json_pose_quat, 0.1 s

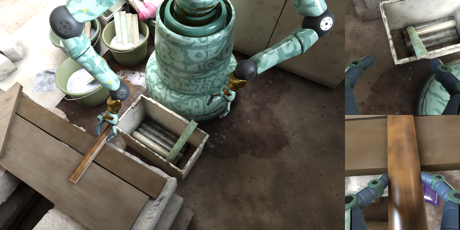R 353 -432 348, 55 -54 -64, -70 -71 0, 25, tips 0 -16 95, 0 20 96. L 362 -33 369, 25 -59 -77, -93 -38 0, 53, tips 0 32 97, 0 -32 97. Camera 753 -265 1136, -47 9 -88, 25 97 -3
{"right": {"position": [0.353, -0.432, 0.348], "rotation": [0.159, 0.838, -0.346, 0.391], "gripper": 0.025, "thumb": [0.000, -0.016, 0.095], "index": [0.000, 0.020, 0.096]}, "left": {"position": [0.362, -0.033, 0.369], "rotation": [0.188, 0.781, -0.525, 0.283], "gripper": 0.053, "thumb": [0.000, 0.032, 0.097], "index": [0.000, -0.032, 0.097]}}

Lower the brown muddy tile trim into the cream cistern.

{"right": {"position": [0.353, -0.431, 0.365], "rotation": [0.173, 0.822, -0.339, 0.423], "gripper": 0.010, "thumb": [0.000, 0.016, 0.073], "index": [0.000, -0.024, 0.057]}}
